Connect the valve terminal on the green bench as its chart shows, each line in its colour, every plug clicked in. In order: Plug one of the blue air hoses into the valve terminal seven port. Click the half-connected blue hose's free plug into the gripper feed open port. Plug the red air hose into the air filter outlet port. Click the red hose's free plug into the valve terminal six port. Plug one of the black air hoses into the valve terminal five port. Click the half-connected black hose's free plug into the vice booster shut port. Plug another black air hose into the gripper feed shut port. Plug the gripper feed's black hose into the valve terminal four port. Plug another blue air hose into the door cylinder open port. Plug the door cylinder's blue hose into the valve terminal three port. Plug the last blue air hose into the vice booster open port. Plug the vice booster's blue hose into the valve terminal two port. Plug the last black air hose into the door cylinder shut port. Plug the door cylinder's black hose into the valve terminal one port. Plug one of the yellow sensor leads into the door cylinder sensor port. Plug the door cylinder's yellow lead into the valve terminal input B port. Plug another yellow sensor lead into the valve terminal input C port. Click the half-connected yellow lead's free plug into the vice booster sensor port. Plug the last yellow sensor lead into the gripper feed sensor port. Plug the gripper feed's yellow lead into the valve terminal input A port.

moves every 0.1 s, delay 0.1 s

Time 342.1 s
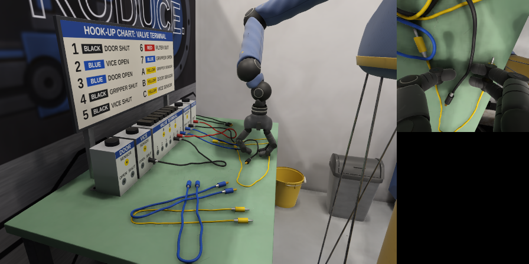C519 R558607482500600500599500483026t500475658i515524660m485523660e571470577

hold
Ri500498501
hold
hold
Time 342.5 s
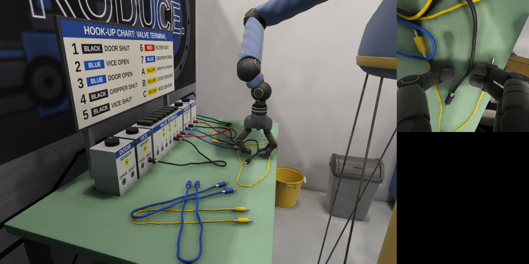C519 R558607482500600500599500483028t500474658i515525660m485524660e571470577

Ri500499500
hold
hold
R500487497
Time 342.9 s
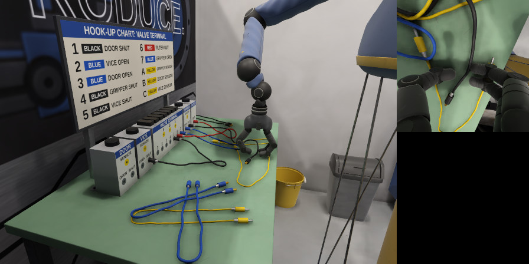C519 R558606482500600500599500483027t500474658i515524661m485524660e571470577

R497476493500501500500
R492470483500509500500
R487472474500516500500
R483481469500518500500e470498479
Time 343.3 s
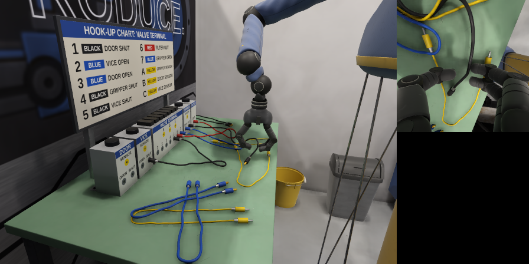C519 R557599479500600500598500478027t500474658i515524660m485524660e568467576

R484492469500515500500
R489505480500508500500
R497512491
R501509498
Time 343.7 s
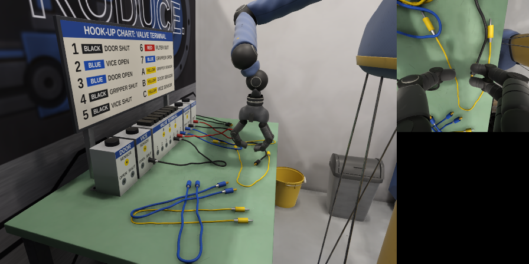C519 R550595468500600500591500459027t500474658i515524660m485524660e557468568

R502502499500500500500
hold
hold
hold
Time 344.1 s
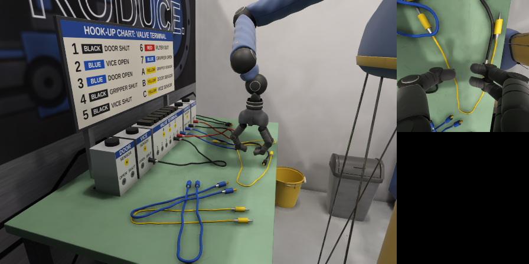C519 R550598468500600500591500458027t500474658i515524660m485524660e556470567

hold
R503489499
R507481499500499500500
R521480497500494500500
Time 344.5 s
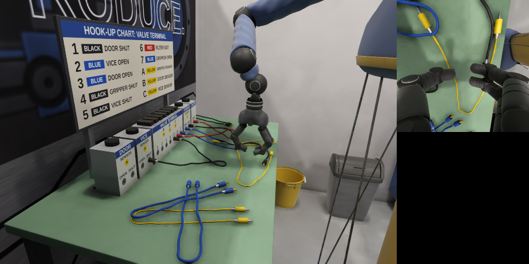C519 R550597467500600500591500459027t500474658i515524660m485524660e556469567

R535487495501490500500e502499503
R537500495501491500500e503507501
R529512496500494500500e506511501
R518517498e508511502
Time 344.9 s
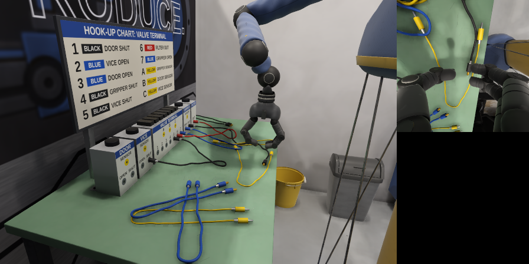C519 R562592466500600500595500468027t500474658i515524660m485524660e557469567

R506514498500499500500e506508502
R502508499e506505503
hold
hold
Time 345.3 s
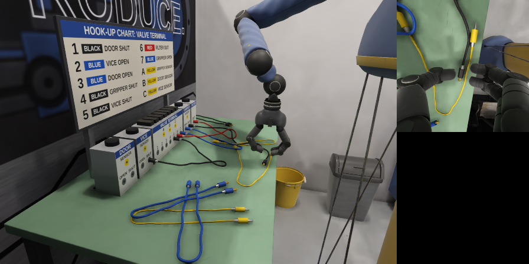C519 R566598466500600500596500471027t500474658i515524660m485524660e557474567

hold
R501491498500501500500
R500484497500503500500
R497482494500511500500
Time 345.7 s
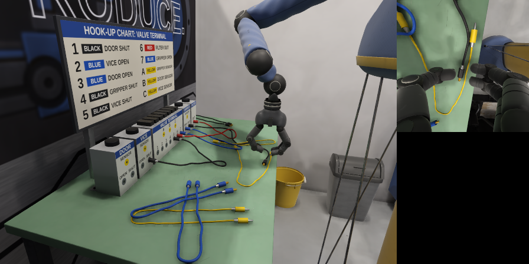C519 R566597466500600500596500470027t500474658i515524660m485524660e558473567

R494485492500520500500
R491489487500531500500
R489494485500538500500e487498489
R488498484500539500500
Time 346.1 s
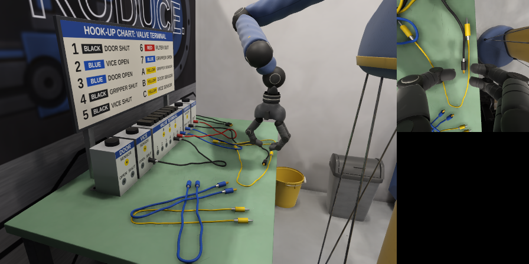C519 R563591463500600500584500445027t500474658i515524660m485524660e554471565

R488501485500534500500
R491507487500523500500
R493512489500512500500
R496515494500505500500
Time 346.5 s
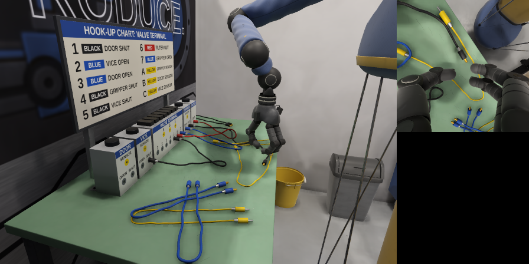C519 R558592457500600500549500413027t500474658i515524660m485524660e548473559

R499513497
R501508499
hold
hold
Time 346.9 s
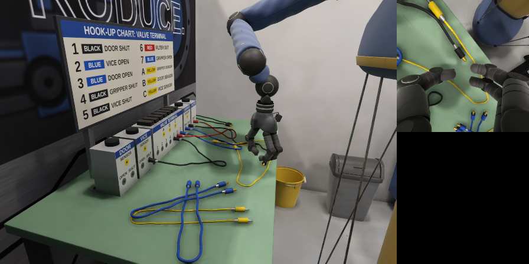C519 R557598456500600500545500411027t500474658i515524660m485524660e548477557

hold
R502506498499499503500
R503513498498499505500
R504517499498499505500e515509511
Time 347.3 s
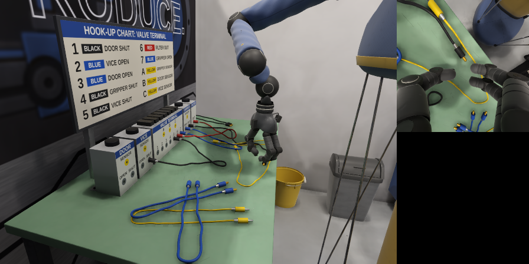C519 R556599455499600499546500411027t500474658i515524660m485524660e549477558

R503517500498499504500
R499514504
R496509508500499501500
R493504512500496500500
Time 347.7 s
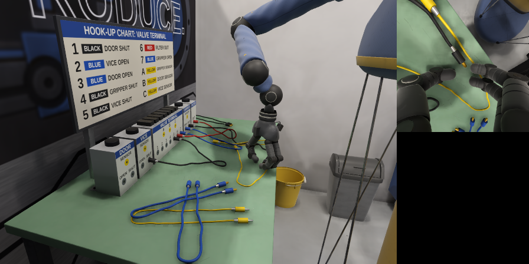C519 R557606456494600497547500412027t500474658i515524660m485524660e553481560

R492501514500493500500
R490501517500491500500i500499500
R489501517500490501500i500498500
R490500516500492501500
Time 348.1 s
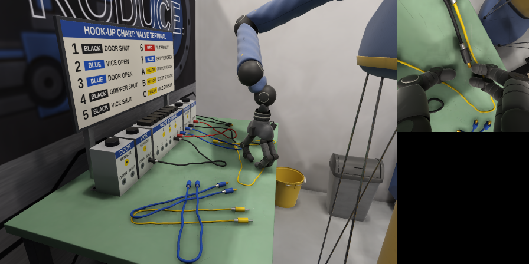C519 R553607461495600496554500416028t500474658i515526660m485524660e558478565

R492500513500494501500
R496500508i500496500
hold
Ri500496500
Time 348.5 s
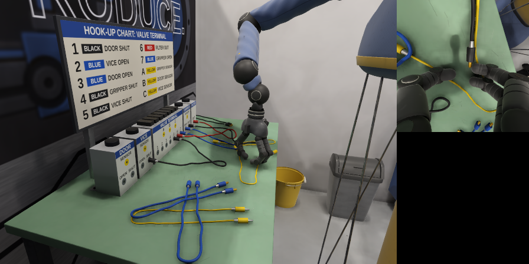C519 R550607467495600495561499421028t500474658i515526660m485524660e563475570

hold
hold
R505501503502498500500i500497500
R510501506503496498500
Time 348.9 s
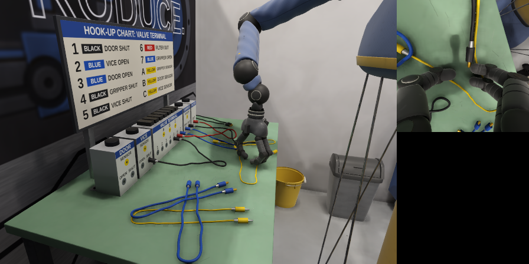C519 R550607467495600495561499421027t500474658i515524660m485524660e563475570

R513500507503495498500e501497502
R514500508502495498500i500500501e503496502
R515500508503495497500i500501501
R515500508503495497500i500502501
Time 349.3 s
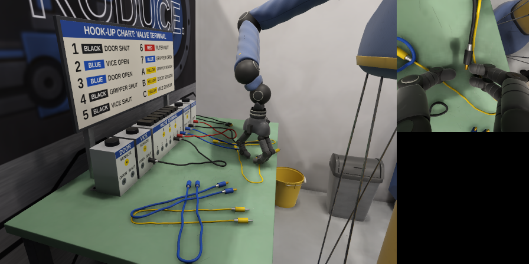C519 R553607469497600498565500424026t500474658i515521659m485524660e563474570

R514500507503495498500
R512500506502496498500i500503501
R508501503i500503501
R504502501i500503502
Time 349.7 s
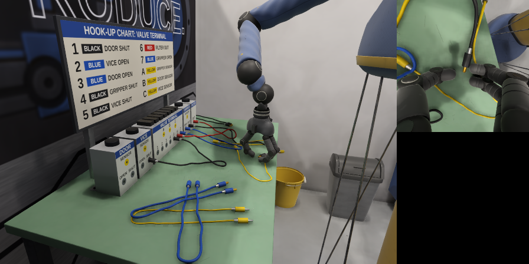C519 R559607473501600501571500429026t500475658i515522659m485524660e563474570

R502502499i500503502
Ri500504503
hold
Ri500505503
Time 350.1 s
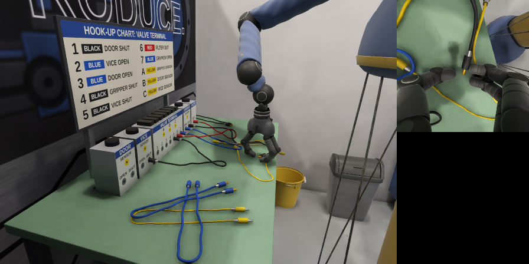C519 R560608474502600501571499430026t500475658i515522659m485524660e563474570

hold
R503497500i500506504
R504494501
R508494503
R511496505500501501500i500501500
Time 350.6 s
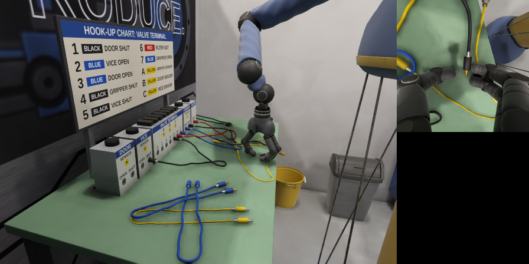C519 R560607474502600501571499430028t500475658i515525661m485524660e563474571

R512498506i500497498
R512499506500502501500
R511499506
R509499507500502501500
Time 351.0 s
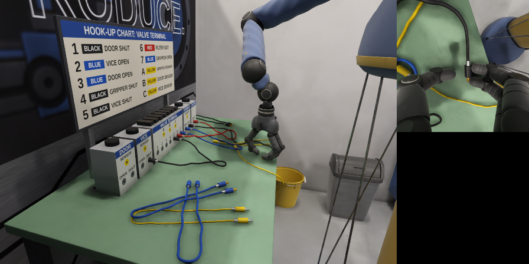C519 R565606477501600501570500429028t500474658i515526661m485524660e568473574

R502499508499502501500
R497499510
R494498510
R493498509500501501500i500499499
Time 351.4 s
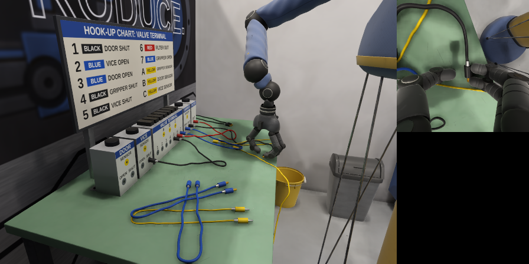C519 R566606480500600501568500427028t500474658i515525661m485524660e573472578

R493499509e509491508
R494499508500501500500
R497499505
R500499501
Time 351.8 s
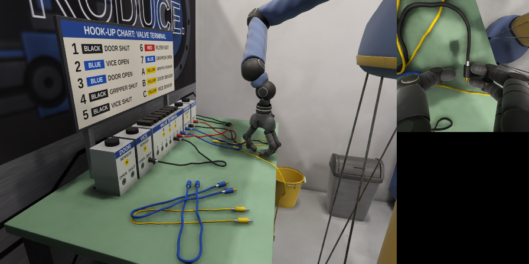C519 R563606485500600500567500426027t500474658i515524660m485524660e576469580

hold
hold
hold
hold
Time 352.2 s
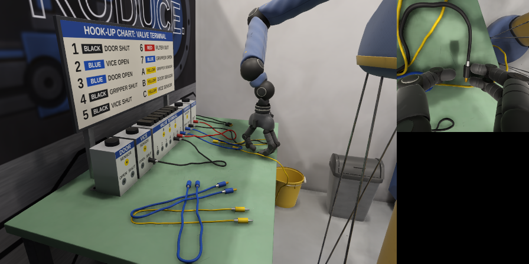C519 R563606485500600500567500426027t500474658i515524660m485524660e576469581

hold
hold
hold
hold
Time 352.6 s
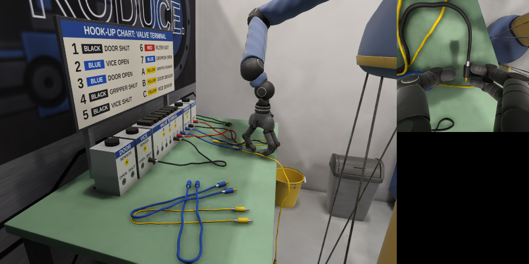C519 R563606485500600500567500426027t500474658i515524660m485524660e576469581

hold
hold
hold
hold
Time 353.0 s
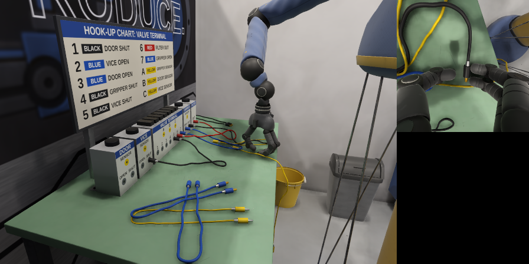C519 R563606485500600500567500426027t500474658i515524660m485524660e576469581

hold
hold
hold
hold
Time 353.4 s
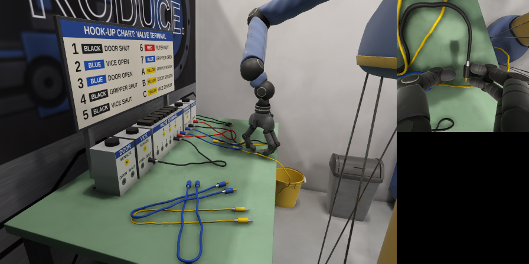C519 R563606485500600500567500426027t500474658i515524660m485524660e576469581

hold
hold
hold
hold
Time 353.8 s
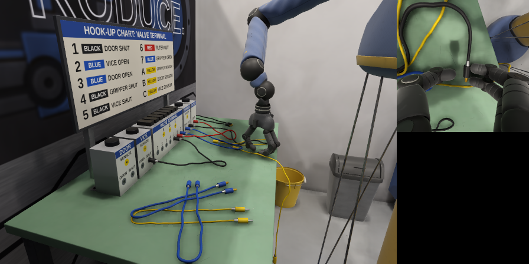C519 R563606485500600500567500426027t500474658i515524660m485524660e576469581

hold
hold
hold
hold
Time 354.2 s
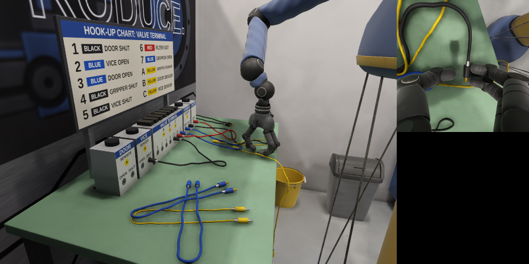C519 R563606485500600500567500426027t500474658i515524660m485524660e576469581

hold
hold
hold
hold
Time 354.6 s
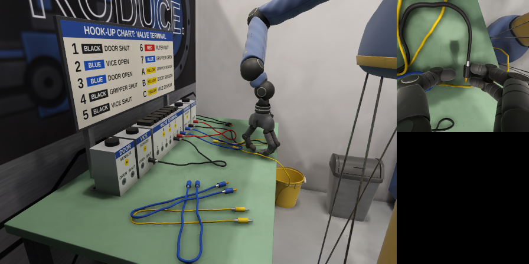C519 R563606485500600500567500426027t500474658i515524660m485524660e576469581

hold
hold
hold
hold
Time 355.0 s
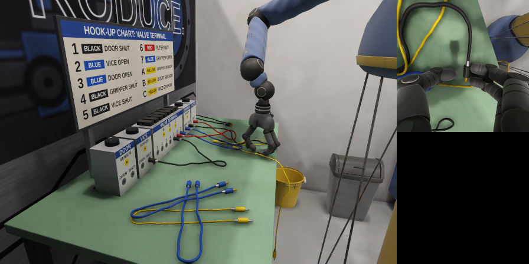C519 R563606485500600500567500426027t500474658i515524660m485524660e576469581

hold
hold
hold
hold
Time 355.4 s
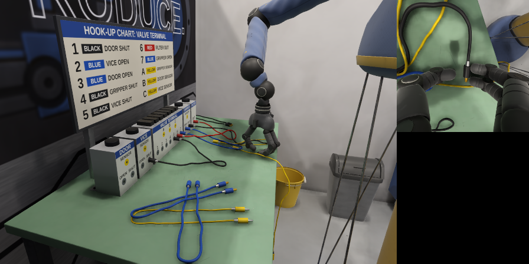C519 R563606485500600500567500426027t500474658i515524660m485524660e576469581

hold
hold
hold
hold
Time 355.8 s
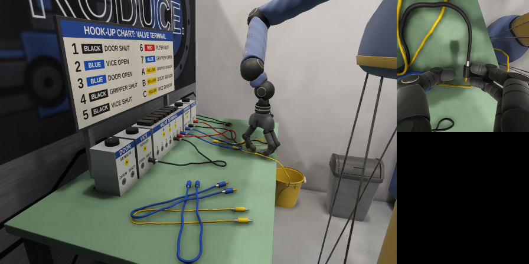C519 R563606485500600500567500426027t500474658i515524660m485524660e576469581

hold
hold
hold
hold
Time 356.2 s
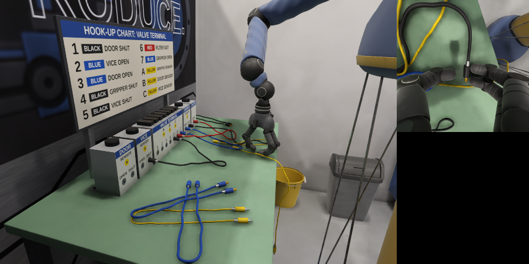C519 R563606485500600500567500426027t500474658i515524660m485524660e576469581

hold
hold
hold
hold
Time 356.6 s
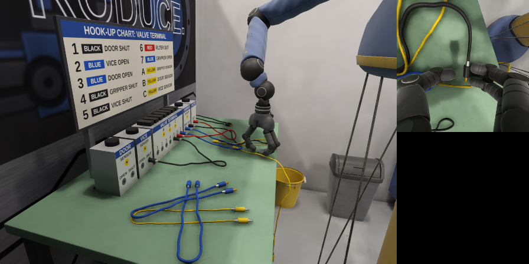C519 R563606485500600500567500426027t500474658i515524660m485524660e576469581

hold
hold
hold
hold
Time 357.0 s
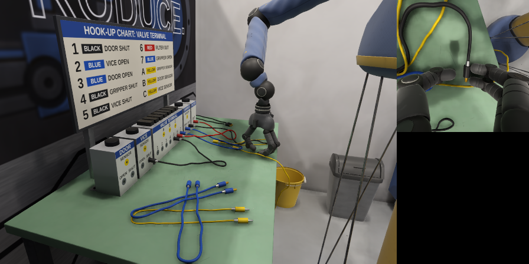C519 R563606485500600500567500426027t500474658i515524660m485524660e576469581

hold
hold
hold
hold
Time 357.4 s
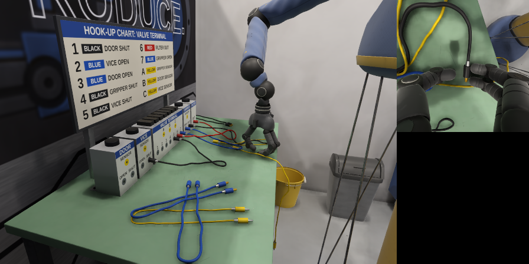C519 R563606485500600500567500426027t500474658i515524660m485524660e576469581

hold
hold
hold
hold
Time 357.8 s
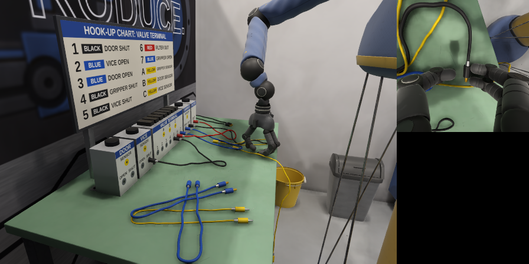C519 R563606485500600500567500426027t500474658i515524660m485524660e576469581

hold
hold
hold
hold
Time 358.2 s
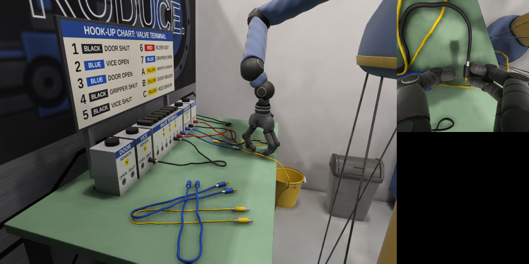C519 R563606485500600500567500426027t500474658i515524660m485524660e576469581

hold
hold
hold
hold
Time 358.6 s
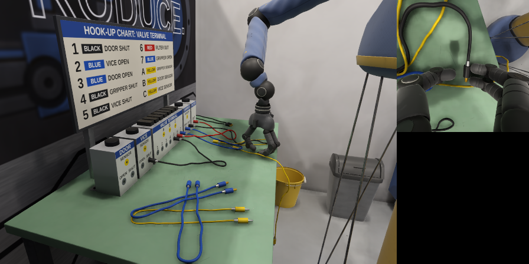C519 R563606485500600500567500426027t500474658i515524660m485524660e576469581

hold
hold
hold
hold
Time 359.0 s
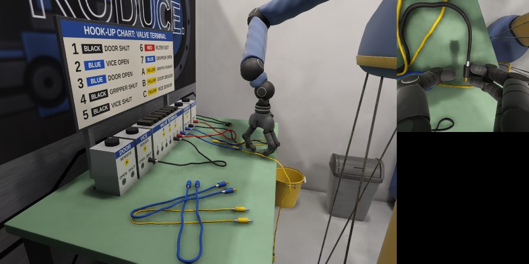C519 R563606485500600500567500426027t500474658i515524660m485524660e576469581

hold
hold
hold
hold
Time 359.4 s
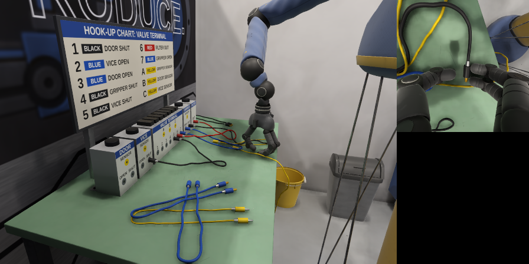C519 R563606485500600500567500426027t500474658i515524660m485524660e576469581

hold
hold
hold
hold
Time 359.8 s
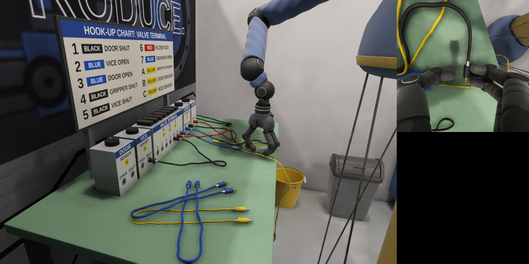C519 R563606485500600500567500426027t500474658i515524660m485524660e576469581

hold
hold
hold
hold
